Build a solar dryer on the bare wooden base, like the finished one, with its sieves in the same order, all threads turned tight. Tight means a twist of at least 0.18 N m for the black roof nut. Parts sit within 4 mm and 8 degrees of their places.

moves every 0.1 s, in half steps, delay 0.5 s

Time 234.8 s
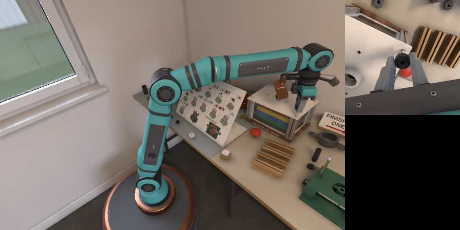C537 R620641416500600500476500403025

R498520500
R498520500
R496516501
R496512501
hold
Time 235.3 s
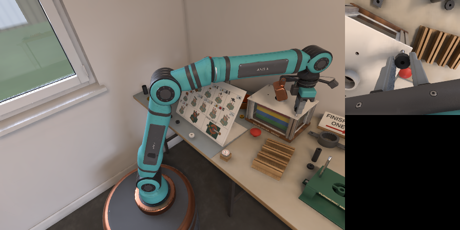C537 R619644416500600500476500403025

R498500500
hold
hold
R498498500500544500500
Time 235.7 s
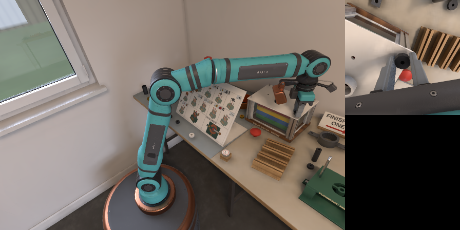C537 R619648416500600500476500403025

R498498500500586500500
R498498501500620500500
R498498501500626500500
R498498501500626500500
R497498500500626500500
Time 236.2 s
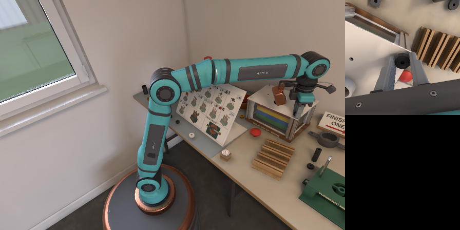C537 R619649416500600500475500403024

R497498501500626500500
R497498501500628500500
R498498502500628500500
R498498500500626500500
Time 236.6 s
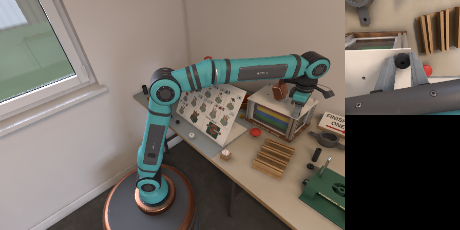C537 R619649416500600500419500441024

R498498500500626500500
R498498501500626500500
R498498501500628500500
R497498500499628499500
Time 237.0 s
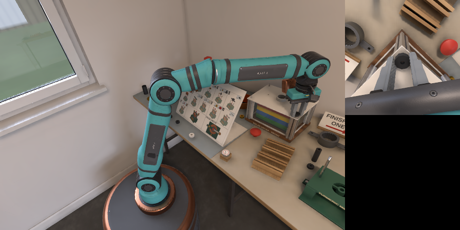C537 R619649416500600500401500515024

R497496501498628499500
R497496501498626499500
R498496500500626500500
R498496500500626500500
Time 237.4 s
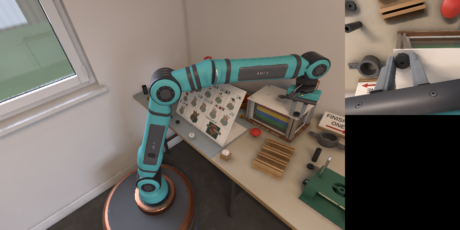C537 R619649416500600500440499580024

R498496500500626500500
R498496501498626501500
R498496501498628501500
R497496500499628501500
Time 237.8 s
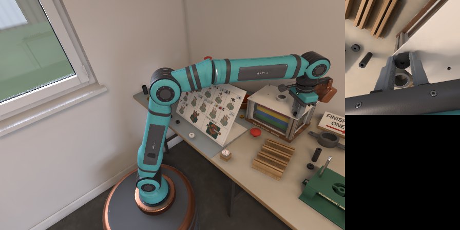C537 R619649416500600500513500599024

R497496501500628500500
R497496501500626500500
R498496500500626500500
R498496500500626500500
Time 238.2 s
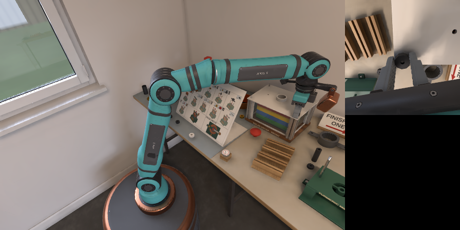C537 R619649416500600500579500562024

R498496500500628500500
R498496501500620500500
R498498501500584500500
R497498500500534500510
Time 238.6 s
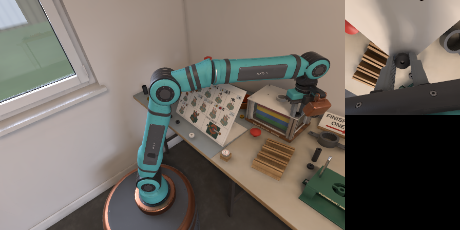C537 R619649416500600500599500488024

R497498500500468500500
R497498500500416500500
R497496500500384500500
R497496500500374500500
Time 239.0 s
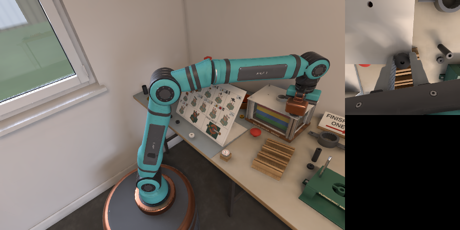C537 R619649416500600500564500423024

R498496501500374500500
R496498501500374500500
R496498503500372500500
R496498500500372498500
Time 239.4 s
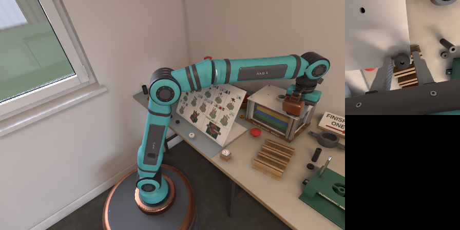C537 R619649416500600500579500438034

R498496500500372498500
R498496499501374498500
R497496501500374500500
R497498503500374500500
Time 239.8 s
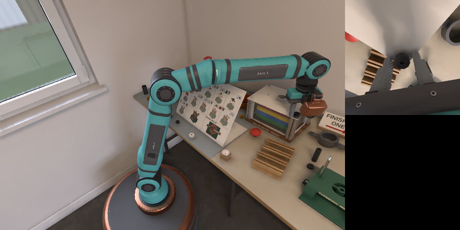C537 R619649416499600500599501511034

R497496502500374500500
R498496501500374500500
R498496498500374498500
R498498500502372498500
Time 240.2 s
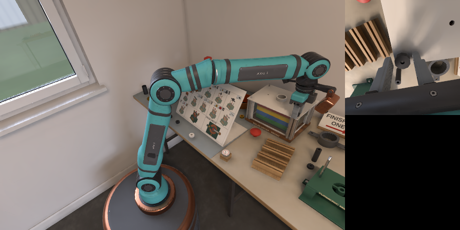C537 R620649416500600500563500578034

R496498501502372498500
R497496501500372500500
R497496501500374500500
R497496500500374500500
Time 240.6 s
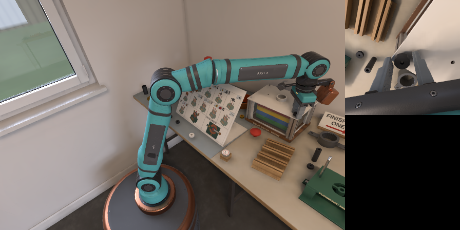C537 R619649416499600500491500600034

R497498499500374500500
R498498501500374500500
R498496500500374500500
R498496502500374500500
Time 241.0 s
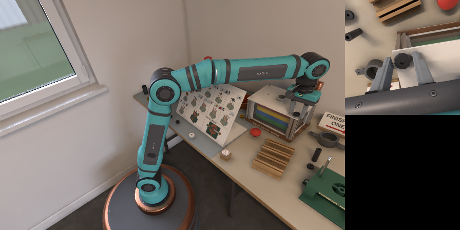C537 R619649416500600500423500564034

R496496499500372500500
R496498500500372500500
R497498501500372500500
R499498501500380500500
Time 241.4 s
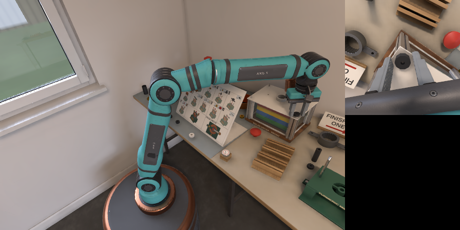C537 R620649416500600500400500492034

R498496501500418500500
R498496501500458500500
hold
hold
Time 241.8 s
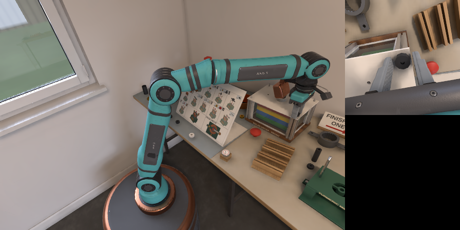C537 R619649416500600500435500424034

hold
R496496501498544500484
R496496501498588500500
R496498501500622500500
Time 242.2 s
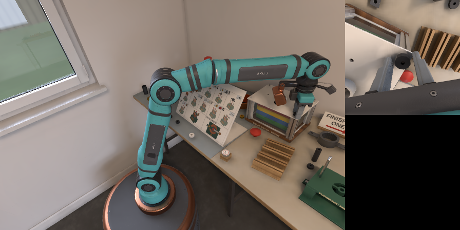C537 R620649416500600501476501403034

R496498502500626500500
R497498500500626500500
R497498500500626500493
R497498501500628500504
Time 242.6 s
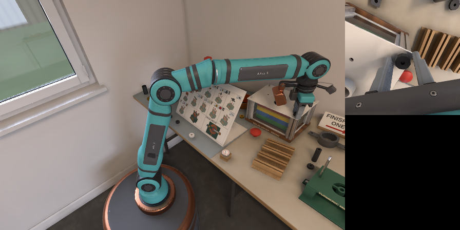C537 R620649416500600500464500407025

R497498501500628500500
R498496502500628500500
R498496502500626500500
R498496500500626500500
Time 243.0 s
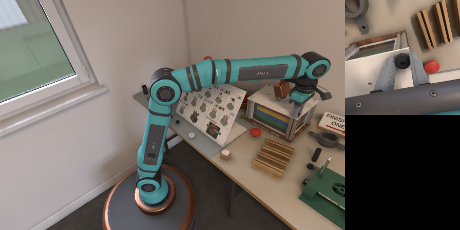C537 R619649416499600500409500458025

R498496501500626500500
R498496501500628500500
R499496501499628499500
R497496501498628499500
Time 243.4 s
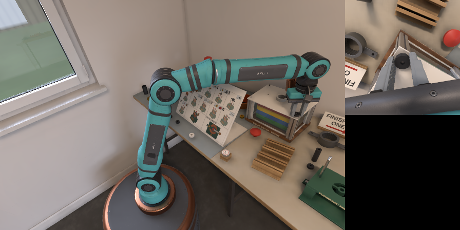C537 R619649416500600500406500534025

R497496501498626499500
R498496500500626500500
R498496500500626500500
R498496500500626500500
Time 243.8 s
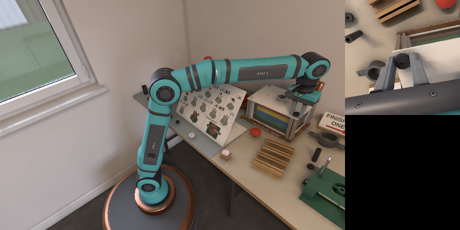C537 R619649416500600500457499590025

R498496501498626501500
R498496501498628501500
R497496500499628501500
R497496501500628500500
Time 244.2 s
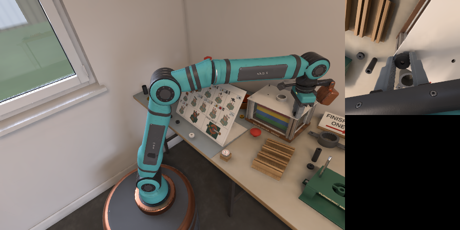C537 R619649416500600501532500595025

R498496499500626500500
R498496500500626500500
R498496500500626500500
R498496500500628500500
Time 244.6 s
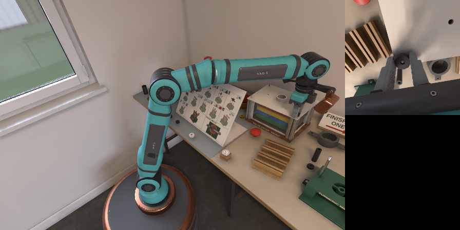C537 R619649416500600500589500545025

R498496501500620500500
R497496499500584500500
R497498500500534500510
R497498500500468500509
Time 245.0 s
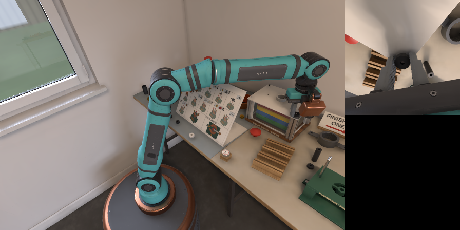C537 R619649416500600500595500470025

R497498500500416500500
R497496500500384500500
R497496500500374500500
R497496502500374500500
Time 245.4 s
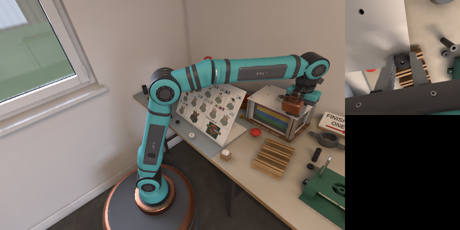C537 R620649416500600500558500418025

R496498501500374500500
R496498501500374500500
R498498500500372498500
R498496500500372498500
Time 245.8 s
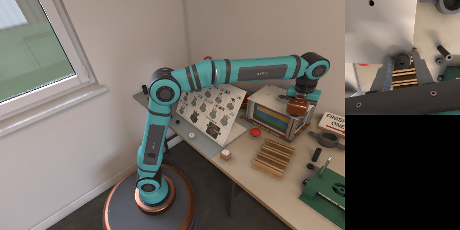C537 R620649416500600500589500455034

R497496501501372498500
R497496501500374500500
R497496500500374500500
R498496501500374500500
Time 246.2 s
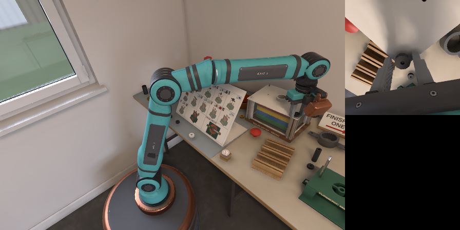C537 R619649416499600500595501530034

R498496501500374500500
R496498501500374498500
R496498500500372498500
R496498501502372498500
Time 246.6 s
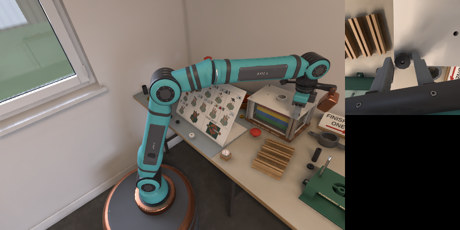C537 R619649416500600500547500588034

R497496501502372501500
R499498502500374500500
R497496500500374500500
R497496499500374500500
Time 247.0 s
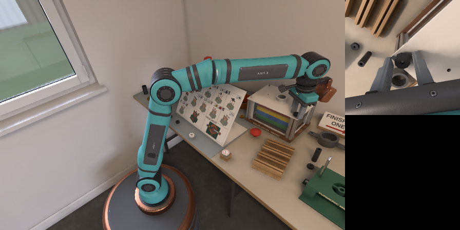C537 R620649416500600500472500596034

R497496499500374500500
R498498500500374500500
R498498502500374500500
R498496502500372500500
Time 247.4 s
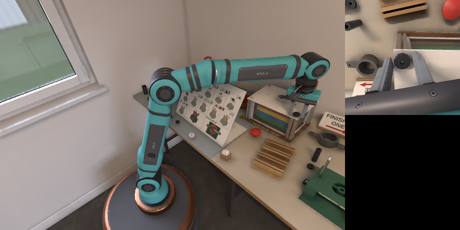C537 R620649416500600500412500548034

R497496501500372500500
R497496501500372500500
R497498500500382500500
R497498500500418500500
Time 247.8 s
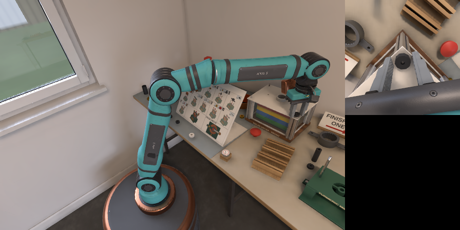C537 R619649416500600500404500473034

R498498501500458500500
R496496501
hold
hold
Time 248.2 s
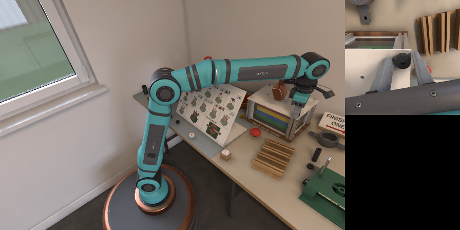C537 R619649416500600500451500413034

R498496500500544500484
R498498500498588500500
R498498501498620501500
R498498501500626500500
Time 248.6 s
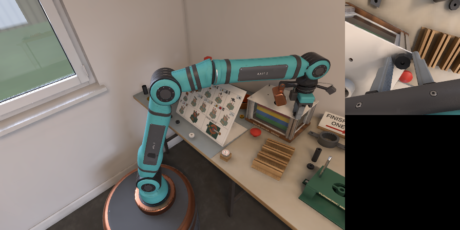C537 R619649416500600500476500403034

R498496501500626500500
R497496500499628499504
R497496501498628499500
R498496499500628500500
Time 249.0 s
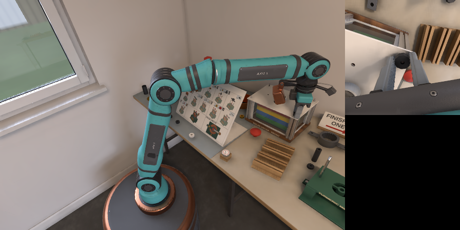C537 R619649416500600500447500415025

R498496500500626500500
R498496500500626498500
R498496500500626498500
R498496501499628498500
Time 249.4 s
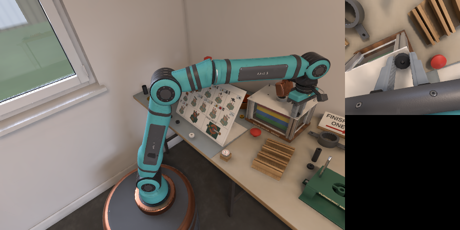C537 R619649416500600500403500476025

R497496500499628498500
R497496500499628499500
R497496501498626499500
R497496501498626499500
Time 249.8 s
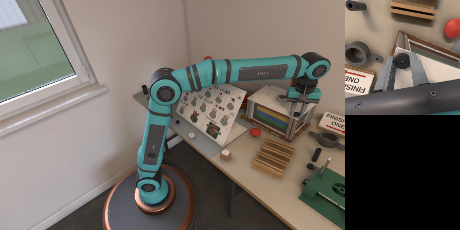C537 R619649416500600500414499551025

R498496500500626500500
R498496500500626500500
R498496500498626500500
R498496501498628501500
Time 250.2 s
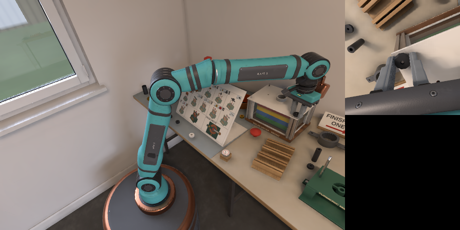C537 R619649416500600500475500597025

R498496501498628501500
R497496500500628500500
R497496501500626500500
R497496501500626500500
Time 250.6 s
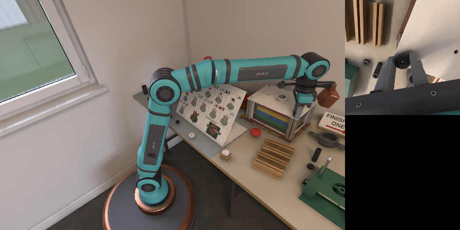C537 R619649416500600500550500587025

R498496502500626500500
R498496500500628500500
R498496500500628500500
R498496501500620500500
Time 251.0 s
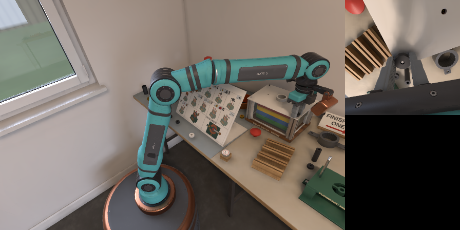C537 R619649416500600500596500527025

R498496501500584500500
R497498500500534500510
R497498500500468500509
R497498501500416500500
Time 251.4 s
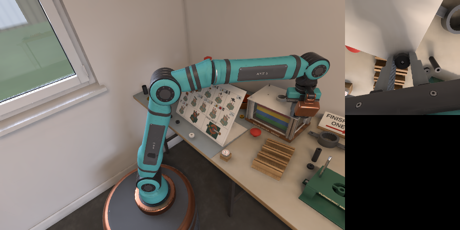C537 R619649416500600500587500451025

R497496500500384500500
R499496501500374500500
R498496501500372500500
R496498501500372500500
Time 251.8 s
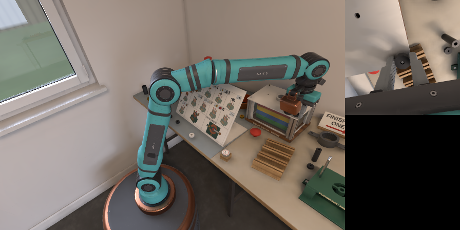C537 R619650416500600500558500418034

R496498501500372500500
R496496500500374498500
R498496502500374498500
R497496501501374498500
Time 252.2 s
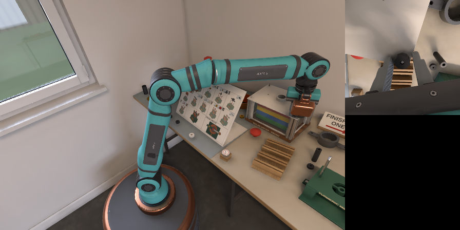C537 R620649416500600500596500472034

R497498501500374500500
R497498500500374500500
R497496499500374500500
R498496501500372500500
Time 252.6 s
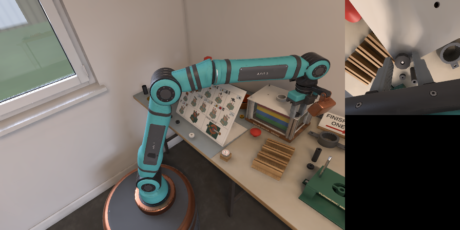C537 R619650416500600500588500548034

R498496500500372500500
R498498500500372500500
R498496502502374498500
R497496501503374499500
